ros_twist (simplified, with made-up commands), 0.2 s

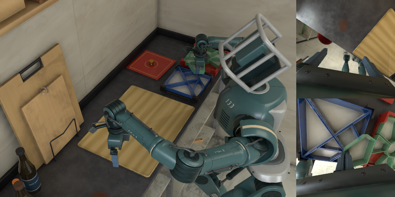R 226 -519 90, 1 -10 -100, 6 -99 10, 2. L 522 246 271, 0 0 -100, 0 -100 0, 110. Base. Camera 311 1091 1301, 9 -74 -66, -99 -12 0

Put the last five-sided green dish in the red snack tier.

right_twist: {linear: {x: -0.152, y: -0.213, z: 0.003}, angular: {x: -0.03, y: 0.02, z: -0.99}}
right_gripper: {position: 0.000}
left_twist: {linear: {x: 0.000, y: 0.000, z: 0.000}, angular: {x: 0.00, y: 0.00, z: 0.00}}
left_gripper: {position: 0.110}
cmd_vel: {linear: {x: 0.000, y: 0.000}, angular: {z: 0.00}}
